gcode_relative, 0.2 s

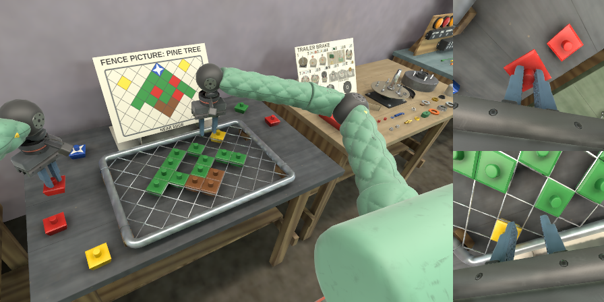R 757 -284 106, 0 0 -100, 33 94 0, 36. L 835 216 113, 0 0 -100, -42 91 0, 16. Base. Camera 142 245 710, 53 -55 -65, -67 -74 7

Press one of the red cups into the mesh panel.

T1 G91 G1 X-2.8 Y-45.1 Z0.1 A0.1 B-0.1 C-5.0 S36.2
T2 G91 G1 X-15.2 Y-43.6 Z7.1 A0.0 B-0.1 C-4.3 S0.3
